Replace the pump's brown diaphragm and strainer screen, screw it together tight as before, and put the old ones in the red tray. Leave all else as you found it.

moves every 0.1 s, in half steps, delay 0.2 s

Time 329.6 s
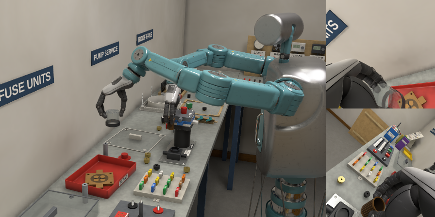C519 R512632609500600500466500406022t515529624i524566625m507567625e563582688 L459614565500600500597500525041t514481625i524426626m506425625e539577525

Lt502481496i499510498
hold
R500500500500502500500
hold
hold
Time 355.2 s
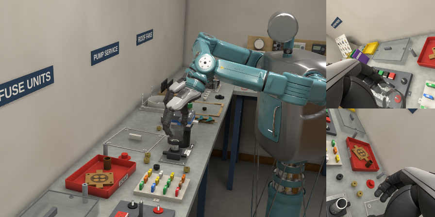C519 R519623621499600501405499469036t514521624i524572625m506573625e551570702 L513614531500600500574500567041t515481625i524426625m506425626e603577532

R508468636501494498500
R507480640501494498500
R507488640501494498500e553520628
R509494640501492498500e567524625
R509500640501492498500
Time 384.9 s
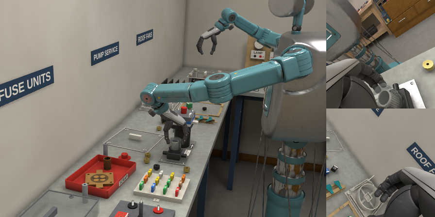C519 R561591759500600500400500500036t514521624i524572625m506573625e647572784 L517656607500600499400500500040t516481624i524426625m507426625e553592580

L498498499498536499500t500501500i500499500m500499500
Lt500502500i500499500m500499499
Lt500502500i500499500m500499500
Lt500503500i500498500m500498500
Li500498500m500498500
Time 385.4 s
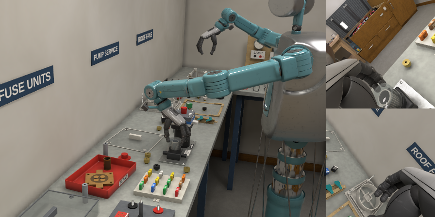C519 R561591759500600500400500500036t514521624i524572625m506573625e647572784 L517656607501600498409502542045t517483624i524423625m506423625e551590586

hold
L500502500499468502500t499501500
L500502500499424502500t499501500m500499500
L501502498499396502500i500499500
L501502498499388502500
L501500498499388502500t499500500e522508410
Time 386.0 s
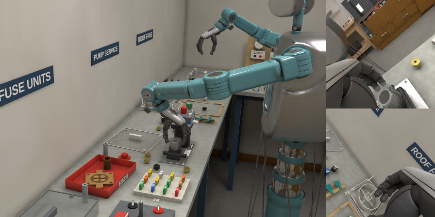C519 R561591759500600500400500500036t514521624i524572625m506573625e647572784 L517656608500600498400501508050t516486624i524421625m507421625e552591584

L501500498499388502500
L501500498501388503500
L503500499501388503500e555502390
L503500499501388503500
L502500501501388504500
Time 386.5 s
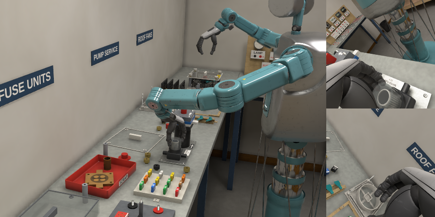C519 R561591759500600500400500500036t514521624i524572625m506573625e647573784 L517656607500600497441498419050t515486624i524421625m507420625e559594562

L502500501501396504500
L502500501501408503500
L502500501501416503500
L502500501501420503500
L503500503502424501500
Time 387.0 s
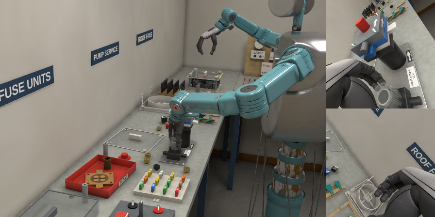C519 R561591759500600500400500500036t514521624i524572625m506573625e647572784 L517657607500600497530497405050t515486624i524421625m507420625e573591540

L503500503502424501500e520522492
L501502503499416502500e522552503
L498502499499406502500e515566518
L496500499501396504500
L496500499501390504500t500499500i500501500m500501500
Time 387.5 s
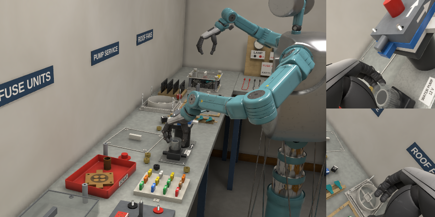C519 R561591759500600500400500500036t514521624i524572625m506573625e647572784 L518657607501600497586498449050t515486624i524421625m507420625e579594537

L498498499499414504500t500495500i500505500m500505500
L500498500497450501500
L500500500498478499500t500495500i500505500m500505500
Lt500498500i499501500m500501500
Lt502481496i498509498m500509497
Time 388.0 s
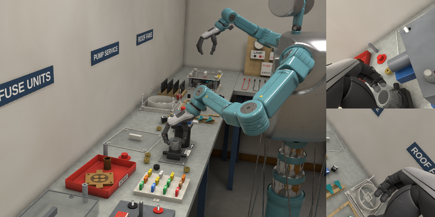C519 R561591759500600500400500500036t514521624i524572625m506573625e647572784 L518656607500600498599500516044t515483624i524424625m507424625e577607546

Lt504465489i498517496m499516494
Lt505457483i498522494m499521492
L500500500500512500500m499520493
L498500499500550500500t504457483i497524494m499522493
L498500499501586498500t504458483
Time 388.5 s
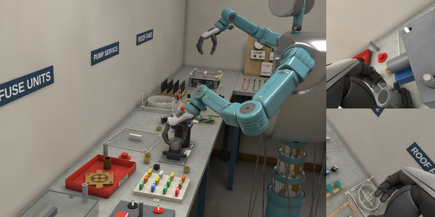C519 R561591759500600500400500500036t514521624i524572625m506573625e647572784 L518657607501600498599500517039t515480624i524425625m506425624e577608547

L500502500501602498500t504459484i497522494m500520493
L501502498501602498500t503465488i498518496m501517495e509446463
L501502498501592498500t502471492i498515497m501514496e493446478
L500502500501582496500t501477494i499512498m501511497e482450492
L501502498501578496500t500481496i499510498m501509498
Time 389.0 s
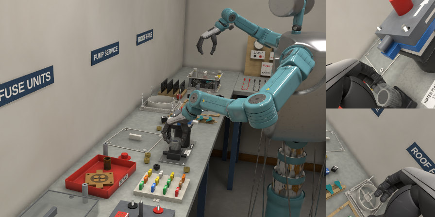C519 R561591759500600500400500500036t514521624i524572625m506573625e647572784 L518657607500600497582498443039t516480624i524426625m505426625e580597537

L501502498501578498500t500483496i499509498m501508498
L501502498501580498500t500481496i498510498m500509498
L500502500499588497500t501474493i498514497m500512496
L500502500499598497500t502463488i497520496m499518494
L500502500501604498500t503458484i497523494m499521493
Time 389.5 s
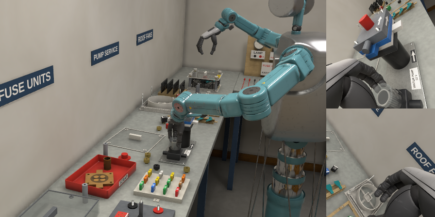C519 R561591759500600500400500500036t514521624i524572625m506573625e647573784 L518657607501600498525498403040t516481624i524425625m506425625e575592539

L500500500501606498500t503456482i497524493m500522492e442506584
L500500500498604499500t503458484i498523494m500521493
L500502500498604499500t503461485i498521494m500520493
L500502500499604497500t502465488i498519495m500517494
L500502500499604497500t501471492i498515497m500514496
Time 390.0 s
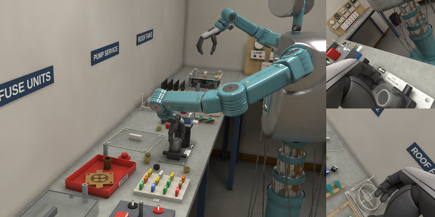C519 R561591759500600500400500500036t514521624i524572625m506573625e647573784 L518657607500600499437499422039t515480624i525426625m506426625e562595558

L500500500498604499500t501477494i498512497m500511497
L500500500498602499500t501480496i498510498m500510498e480484571
L500500500498582499500t500482496i498509498m501509498
L498500499498558499500t501480496i498510498
L498500499500544500500t501473493i498514497m500513496
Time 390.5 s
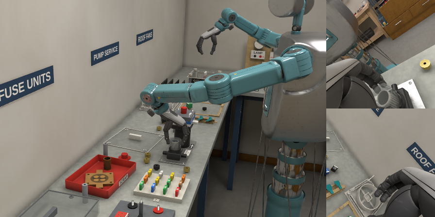C519 R561591759500600500400500500036t514521624i524572625m506573625e647573784 L518657607501600498400501503040t515481624i524426625m506426625e553593581

L500500500500540500500t501474493i498513497m500512496
L500500500500534500500t500490499i499505500m500505499e496486505
L500500500498524499500t500501500i500499500m500499500
L500500500498512499500t500502500i500499500m500499500
Lt499502500i500499500m500498500
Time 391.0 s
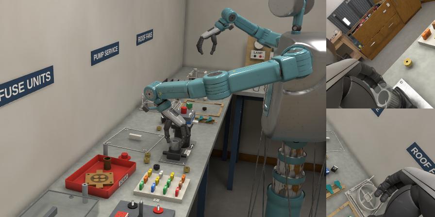C519 R561591759500600500400500500036t514521624i524572625m506573625e647572784 L517657607500600498408501539041t515482624i524425626m506425626e552591585

Lt499502500i500498500m500498500
Lt499505500i500495500m500495500
Lt500503500i500496500m500496500
Li500498500m500498500
L500500500500482500500
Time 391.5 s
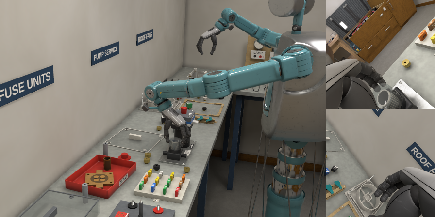C519 R561591759500600500400500500036t514521624i524572625m506573625e647572784 L517657607501600498409501542050t515486624i524421626m506421626e551590586

L500500500501444503500t500499500
L501502498501412503500
L499500497499400502500e507504454
L499500497499400502500
L500500500499400502500
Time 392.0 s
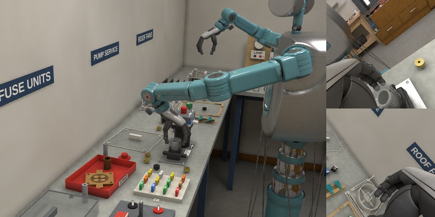C519 R561591759500600500400500500036t514521624i524572625m506573625e647572784 L518657607500600498400500498051t515486624i524420626m506420626e552591583

L500500500501400503500
L501500498501400503500e540504402
L501498498501400503500
L503500499501400503500
L502500501501400503500
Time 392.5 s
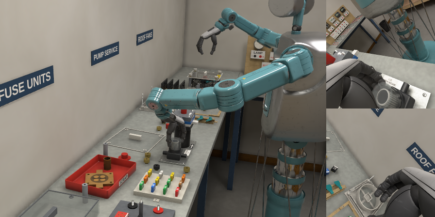C519 R561591759500600500400500500036t514521624i524572625m506573625e647572784 L517657607500600497440498420051t515486624i524420626m506420626e559593562

L502500501501400503500e554482423
L502498501501414503500t500495500i500505500m500505500
L504500501502446501500
L501500503502474501500t500495500i500505500m500505500
L500502500t500496500i500506500m500500499
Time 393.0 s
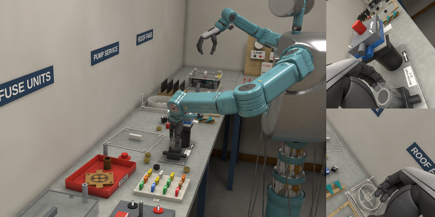C519 R561591759500600500400500500036t514521624i524572625m506573625e647572784 L518657607500600497519497402047t515484625i524422626m506422626e572590542

Lt501486498i499507499m500507498
L500500500500500500500t503470491i498515496m500515495
L500500500t505457483i497523493m499522492
hold
L500500500500502500500t505457482i497524493m500523492
L499500502500518500500t505459483m500522492
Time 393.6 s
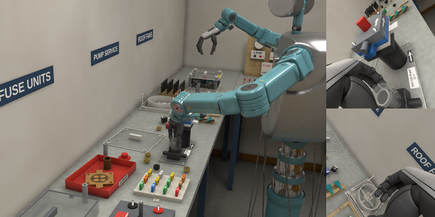C519 R561591759500600500400500500036t514521624i524572625m506573625e647572784 L518657607501600498526498403039t515479624i524426625m505425625e573589540

L499500502500534500500t504463486i498521495m500520494
L500500500501544498500t502468489i498518496m500517495
L502500501501548498500t500474493i498515497m501513497
L502500501500548500500t498479495i498513498m501510498
L502500501500546500500t497482496i499511498m501509498
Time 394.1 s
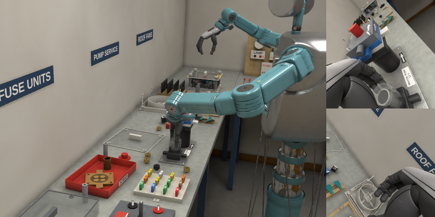C519 R561591759500600500400500500036t514521624i524572625m506573625e647572784 L517657607501600498502498400039t518480624i524425625m505426625e571591543

L503500499501548498500t496483496i499510498m501508498
L503502499499546497500t496481496i499511498e472500539
L503500499498536499500t496474493i499515497m501512496
L501500498498526499500t496462487i499521495m501518494
L501500498500520500500t496458483i499524493m500520492
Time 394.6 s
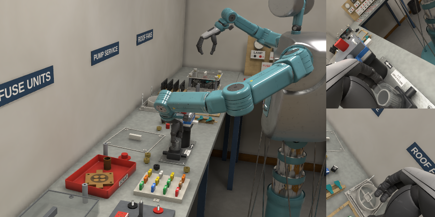C519 R561591759500600500400500500036t514521624i524572625m506573625e647572784 L517657607501600498462499407040t520481624i523425626m505426625e565593552

L500500500500518500500t494460484i498523494m501520493
L500500500500496500500t492461485i498522494m501519493
Lt491462485
hold
Lt491461485
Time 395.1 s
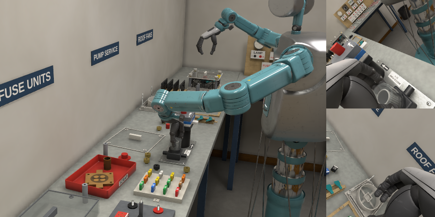C519 R561591759500600500400500500036t514521624i524572625m506573625e647572784 L517657607500600498457499410038t522479624i524426626m505426625e563593555

hold
Lt495476493i499513497m501512496
L500498500t499496500i500502500m500502500
Lt500501500i500499500m500499500
Lt499501500i500499500m500499500
Lt499501500i500498500m500498500
Lt499502500i500498500m500498500
Lt497508500i499493500m501493500
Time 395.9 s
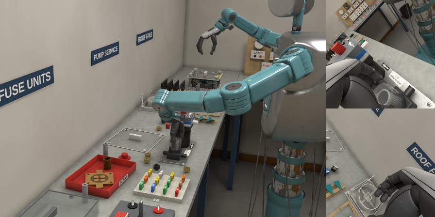C519 R561591759500600500400500500036t514521624i524572625m506573625e647572784 L517657607500600498457499410043t522482625i525424626m505424626e563593554

Lt495507500i499495500m501493500
Lt495504500i499498500m501497500
L500492500t496500500m501501500
L500476500
L500460500t498494500i500505500m501505500
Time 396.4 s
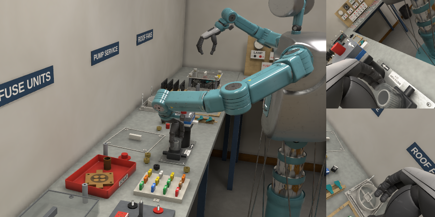C519 R561591759500600500400500500036t514521624i524572625m506573625e647572784 L517656607500600498456499410055t517489625i524418626m506418626e563593554

L501448498500498500500t499489500i500510500m500509500
L506442487500490500500t499489500i500510500m500506500
L515446461500476500500t500496500m500506500
L523464438502462501500m500502500
L529494421502450501500t501491498i500506499m500506498
